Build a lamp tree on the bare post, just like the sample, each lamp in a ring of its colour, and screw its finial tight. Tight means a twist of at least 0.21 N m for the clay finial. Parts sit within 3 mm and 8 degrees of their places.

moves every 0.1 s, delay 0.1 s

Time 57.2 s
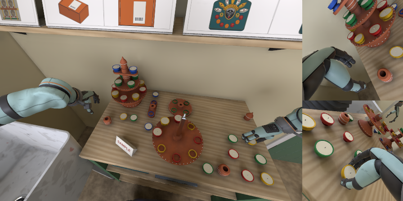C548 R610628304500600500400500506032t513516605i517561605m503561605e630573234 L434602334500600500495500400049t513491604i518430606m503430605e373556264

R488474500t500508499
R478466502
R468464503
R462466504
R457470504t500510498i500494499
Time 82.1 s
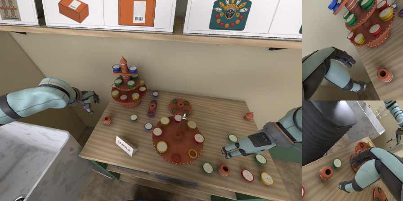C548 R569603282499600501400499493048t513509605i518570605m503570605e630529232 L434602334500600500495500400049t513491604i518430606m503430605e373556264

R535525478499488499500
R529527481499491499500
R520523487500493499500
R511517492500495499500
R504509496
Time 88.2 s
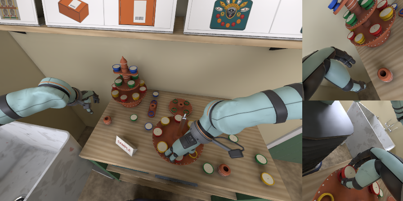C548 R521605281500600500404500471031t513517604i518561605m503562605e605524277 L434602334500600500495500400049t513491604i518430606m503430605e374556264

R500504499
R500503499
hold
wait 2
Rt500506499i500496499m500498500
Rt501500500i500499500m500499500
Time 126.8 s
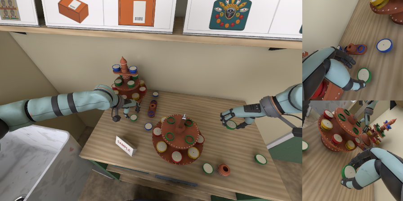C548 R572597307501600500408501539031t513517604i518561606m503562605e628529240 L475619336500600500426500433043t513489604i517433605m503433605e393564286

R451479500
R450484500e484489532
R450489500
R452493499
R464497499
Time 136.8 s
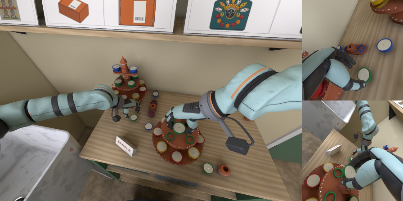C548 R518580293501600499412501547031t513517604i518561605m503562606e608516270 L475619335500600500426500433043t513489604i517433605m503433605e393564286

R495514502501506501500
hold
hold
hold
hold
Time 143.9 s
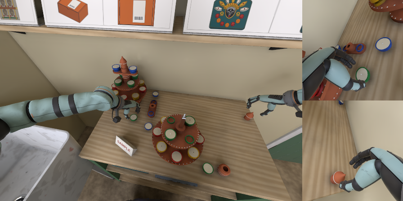C548 R624614335500600500440500580045t512510605i518568606m503568605e628546250 L475622335500600500426500433045t513489604i517432605m503432605e393565286

L499513499
L499506499
hold
hold
Lt500497500i500503500m500503500
Lt500494500i500508500m500505500
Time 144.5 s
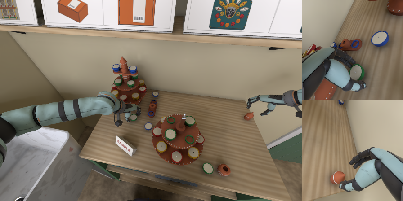C548 R624614335500600500440500580045t512510605i518568606m503568605e628546250 L475627336500600500426500433046t512490604i518431605m503431605e394569286

Lm500505500
Lt500495500m500505500
Lt500496500i500504500m500505500
Lt500499500i500502500m501500500
Lt501495499i500505499m500500499
Lt501490498i500507498m500501499
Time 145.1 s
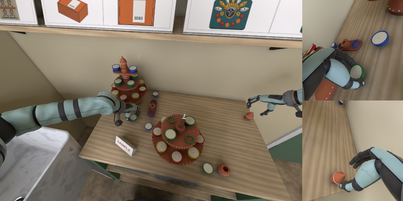C548 R624614335500600500440500580045t512510605i518568606m503568605e628546250 L475627336500600500426500433034t512485605i518438606m503438605e394569285

L499497499t501488498i500508498m500503499
L501488498500501500500t501488498i500509498m500504499
L504476496
L509463493
R499498498 L514453490500501500500m500503500
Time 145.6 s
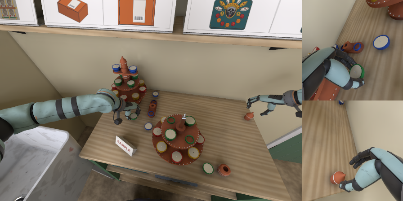C548 R624614335500600500440500580045t512510605i518568606m503568605e628546250 L476622335500600500425500434032t513484604i518439605m503439605e394566286

L520451487
L525452484500502500500
L530456481500502500500
L534462479500502500500
L538469476500502500500
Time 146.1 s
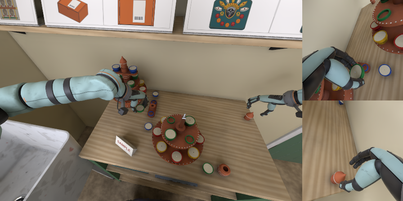C548 R624614335500600500440500580045t512510605i518568606m503568605e628546250 L486600329500600501424500435032t513484604i518439605m503439605e399553292

L542475474500503500500
L544482473500503499500
L542488473500503499500
L532495479
L520499486
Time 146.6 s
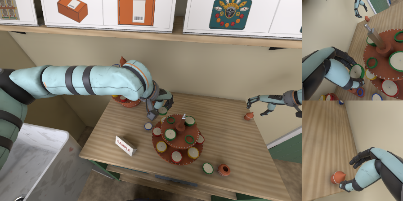C548 R624614335500600500440500580045t512510605i518568606m503568605e628546250 L511586314500600501421500439032t513484604i518439605m503439605e418545301

L509502492500501499500
L503503497
L500501499
hold
hold
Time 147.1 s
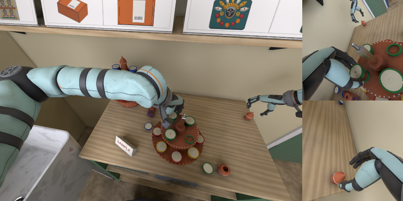C548 R624614335500600500440500580045t512510605i518568606m503568605e628546250 L517587310500600501420501440032t513484604i518439605m503439605e424546303

L499502499
L498506499
L498506499
L499505500
L499505499
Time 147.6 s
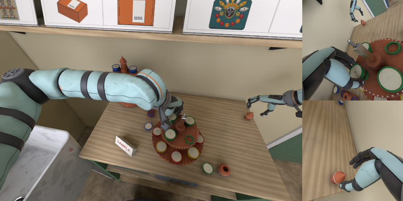C548 R624614335500600500440500580045t512510605i518568606m503568605e628546250 L517590310500600501420501440032t513484604i518439605m503439605e424547303

L499503499
L499501499
hold
hold
Lt501491499i499506499
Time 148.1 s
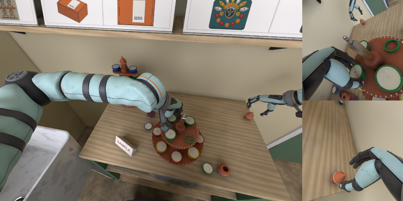C548 R624614335500600500440500580045t512510605i518568606m503568605e628546250 L517592311500600501420501440032t513484604i518439605m503439605e424549303

Lt500497500i500502500m500501500
Lt500501500i500499500m500499500
Lt500501500i500499500m500498500
Lt500502500i500498500m500498500
Lt500502500i500498500m500497500
Lt500505500i500494500m500494500
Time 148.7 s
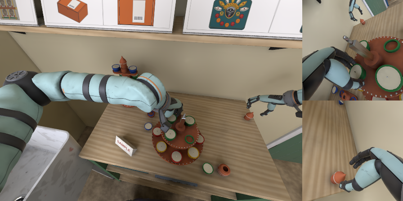C548 R624614335500600500440500580045t512510605i518568606m503568605e628546250 L517592311500600501420501440036t512486605i518437605m503438605e424549303

Lt500505500i500494500m500493500
Li500495500
hold
hold
hold
L500497498
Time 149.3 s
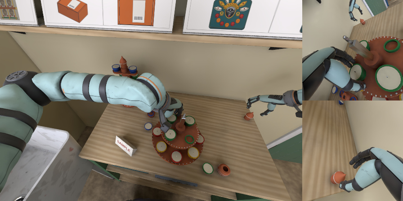C548 R624614335500600500440500580045t512510605i518568606m503568605e628546250 L517592311500600501420501440048t512491605i518430605m503430605e424549303

L502489495
L505482490
L515480477500500501500
R499498499 L525483466
L533495462
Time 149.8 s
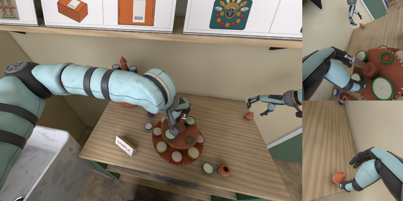C548 R624614335500600500440500580045t512510605i518568606m503568605e628546250 L521586305500600501420500440049t512491605i518430605m503430605e429543303

L536509463499500500500
L534521466
L531531470
L527537473
L524541477
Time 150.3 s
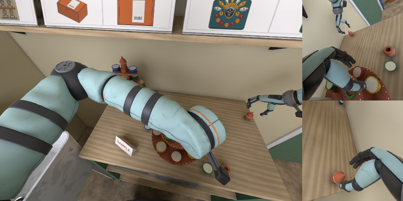C548 R623614335500600500440500580045t512510605i518568606m503568605e628546250 L541596285499600500420499440049t512491605i518430605m503430605e453543304

L522543480
L519542483
L513534488
L507523492
L502511496501500499500
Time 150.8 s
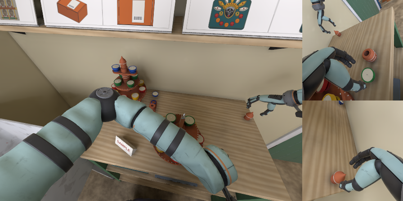C548 R623614335500600500440500580045t512510605i518568606m503568605e627546250 L551617277499600499420499440049t512491605i518430605m503430605e468559299

hold
hold
L499499500
L499501499t500499500i500501500m500501500
L499509499
L499518500500500499500
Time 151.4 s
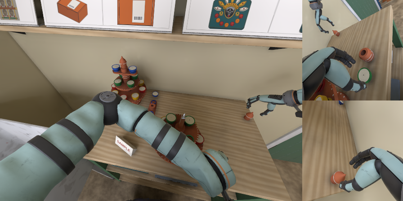C548 R623614335500600500440500580045t512510605i518568606m503568605e628546250 L552619276499600500420500440048t512491605i518430605m503430605e469562298

L499518500
L499513499
L499506498
hold
hold
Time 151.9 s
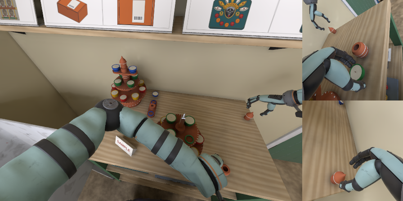C548 R623614335500600500440500580045t512510605i518568606m503568605e628546250 L552627276500600500420500440047t512490605i518431605m503431605e468568297

hold
Lt500494500i500506500m500506500
Lt500490500i500510500m500511500
Lt501496500i499502500m500501500
Li500501500m500501500
Lt500499500i500503500m500501500
